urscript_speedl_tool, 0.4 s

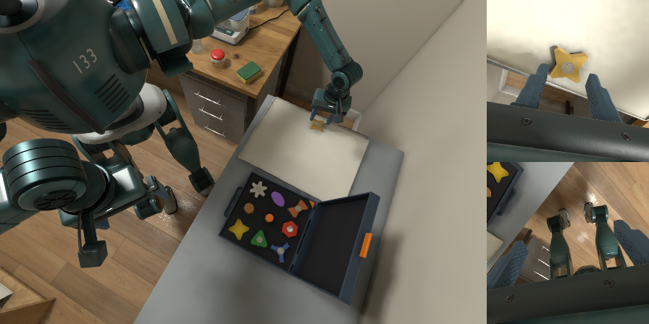R -206 438 76, 0 100 0, -88 0 -47, 110. L 283 679 436, 0 100 0, -96 0 28, 49. Base. Camera 731, 1 93 37, 100 -1 0

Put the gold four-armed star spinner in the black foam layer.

speedl(in_tool([0.000, 0.000, 0.000, 0.00, 0.00, 0.00]), a=5) # right
rq_move(0) # right
speedl(in_tool([-0.002, 0.002, 0.045, 0.00, 0.00, 0.00]), a=5) # left
rq_move(142) # left
set_base([0.000, 0.000, 0.000])
